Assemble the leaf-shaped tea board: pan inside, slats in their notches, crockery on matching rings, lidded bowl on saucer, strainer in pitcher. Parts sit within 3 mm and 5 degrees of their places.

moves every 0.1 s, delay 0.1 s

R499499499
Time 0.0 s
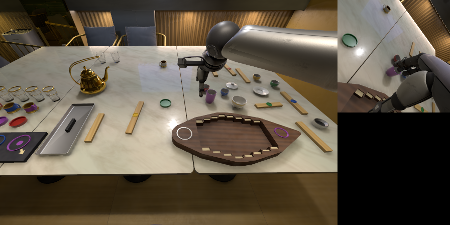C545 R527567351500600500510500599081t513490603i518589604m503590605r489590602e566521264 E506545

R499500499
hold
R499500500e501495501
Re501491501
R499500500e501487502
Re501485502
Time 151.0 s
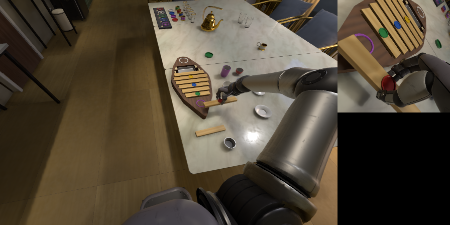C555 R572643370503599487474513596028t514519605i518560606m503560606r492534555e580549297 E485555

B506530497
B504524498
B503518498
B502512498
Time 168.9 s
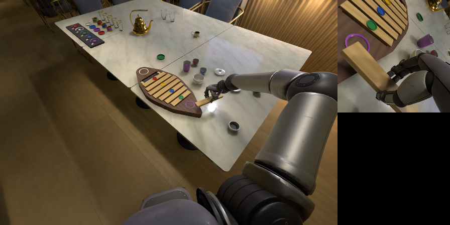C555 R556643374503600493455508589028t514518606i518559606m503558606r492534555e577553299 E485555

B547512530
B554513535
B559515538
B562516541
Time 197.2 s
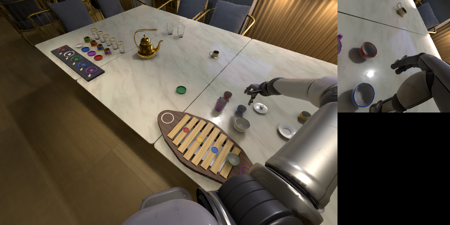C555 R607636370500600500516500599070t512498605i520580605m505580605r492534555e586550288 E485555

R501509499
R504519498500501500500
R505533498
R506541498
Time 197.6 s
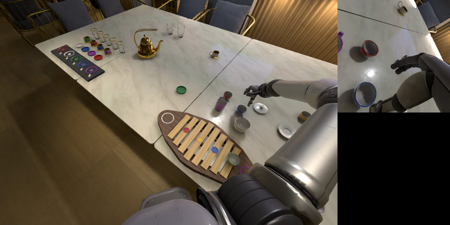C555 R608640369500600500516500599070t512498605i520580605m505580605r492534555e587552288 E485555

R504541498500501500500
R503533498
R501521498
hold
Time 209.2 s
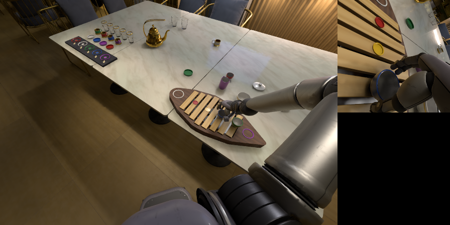C555 R571647352507600501474501597068t512499605i520580606m505580606r492534555e582541288 E485555

R495472545500493504500
R494478555499492505500
R496484550499493505500
R498489539
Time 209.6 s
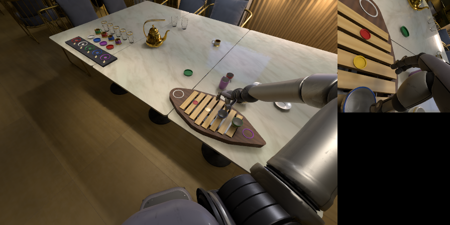C555 R570639363503600501468500595069t513498605i520580606m505580606r492534555e584544288 E485555

R499493522
R499496511501499501500
hold
hold
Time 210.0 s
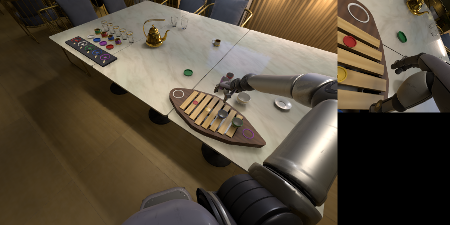C555 R569636373500600500464500593069t513498605i520580606m505580606r492534555e585551290 E485555

hold
R499499499
hold
B498497501
B494493502
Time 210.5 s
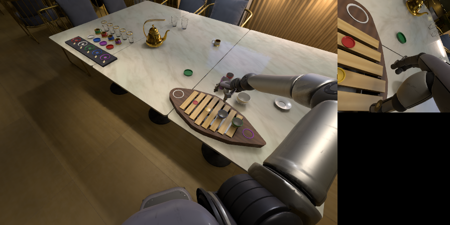C555 R569636374500600501464499593069t513498605i520580606m505580606r492534555e585551291 E485555

B490487504
B486482506
B482477508
B478473509
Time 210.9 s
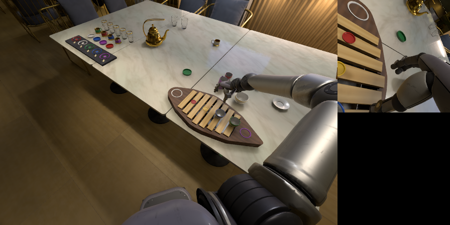C555 R570636373500600501464499593069t513498605i520580606m505580606r492534555e586552290 E485555

B475469510
B471464512
B468460513
B465456514
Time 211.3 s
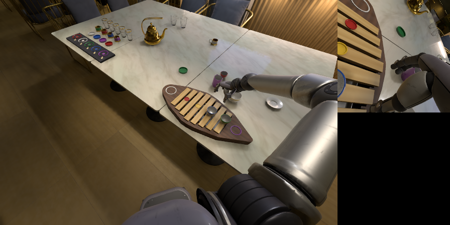C555 R570636373500600501464499593069t513498605i520580606m505580606r492534555e586552290 E485555

B463453515
B461451517
B460448518
B458446518
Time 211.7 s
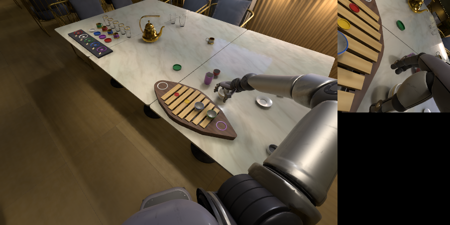C555 R570636374500600501464499593069t513498605i520580606m505580606r492534555e585552290 E485555

B456445518
B455444518
B455443519
B455443519
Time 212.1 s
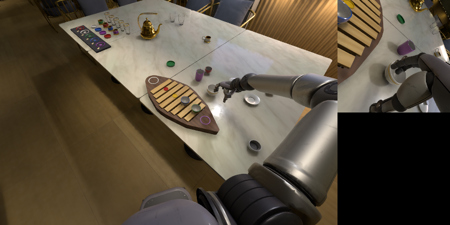C555 R570636374500600501464499593069t513498605i520580606m505580606r492534555e585551291 E485555

B456443519
B456444518
B457445518
B458448517
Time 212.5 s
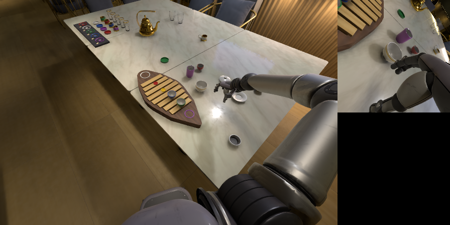C555 R569636374500600501464499593069t513498605i520580606m505580606r492534555e585551291 E485555

B461450517
B463453516
B465455515
B467459513
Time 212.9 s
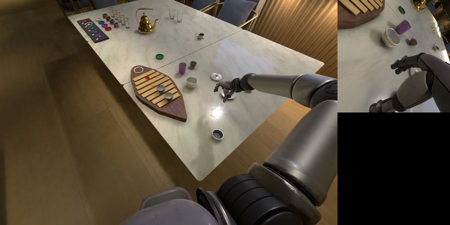C555 R569636374500600501464499593069t513498605i520580606m505580606r492534555e585551291 E485555

B470463512
B474467511
B478472510
B481476508
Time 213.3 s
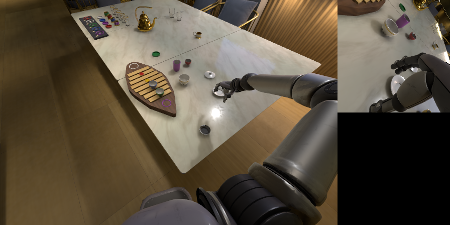C555 R569636374500600501464499593069t513498605i520580606m505580606r492534555e584551291 E485555

B484481506
B489486504
B493492503
B497496502
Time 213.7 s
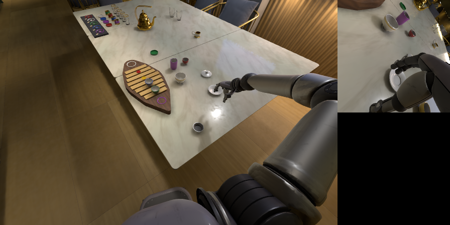C555 R569636374500600501464499593069t513498605i520580606m505580606r492534555e584551291 E485555

B500495502
B501487504
B502476508
B503466511
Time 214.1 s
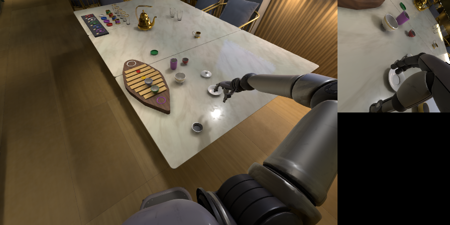C555 R570636374500600501464499593069t513498605i520580606m505580606r492534555e586551291 E485555

B504457514
B504449517
B505443519
B506438520
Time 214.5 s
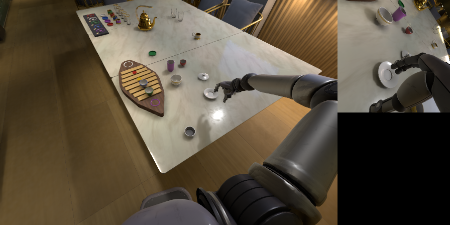C555 R570636374500600501464499593069t513498605i520580606m505580606r492534555e586552291 E485555

B506435521
B506433522
B507433523
B507435522
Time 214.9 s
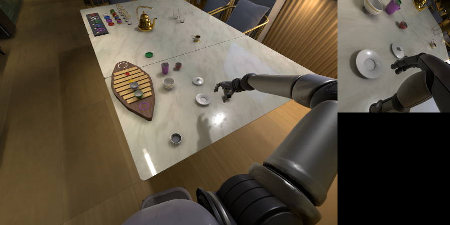C555 R570636374500600501464499593069t513498605i520580606m505580606r492534555e585552291 E485555

B506438521
B505443519
B505449517
B504456514
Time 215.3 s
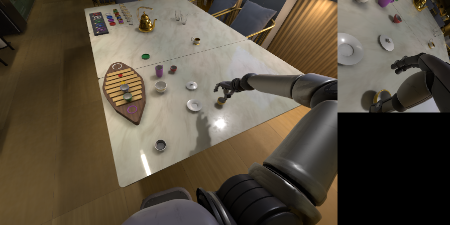C555 R569636373500600501464499593069t513498605i520580606m505580606r492534555e584551290 E485555

B503464512
B502474509
B501485505
hold
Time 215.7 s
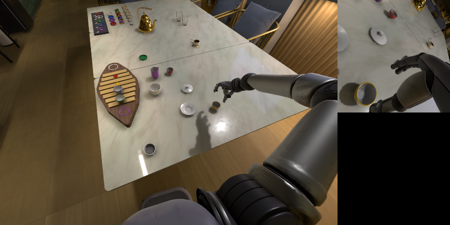C555 R569636373500600501464499593069t513498605i520580606m505580606r492534555e584551290 E485555

hold
hold
hold
hold
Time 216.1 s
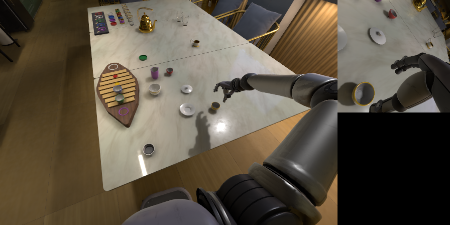C555 R569636374500600501464499593069t513498605i520580606m505580606r492534555e585551291 E485555

hold
hold
R499500499
R500509501
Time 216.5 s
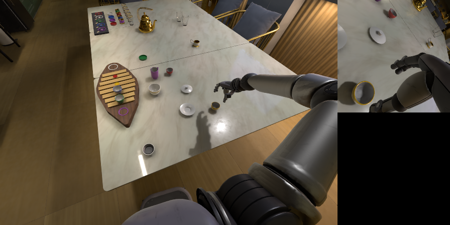C555 R569636374500600501464499593069t513498605i520580606m505580606r492534555e585551291 E485555

R502519502
R503532503
R503540503
R502540502
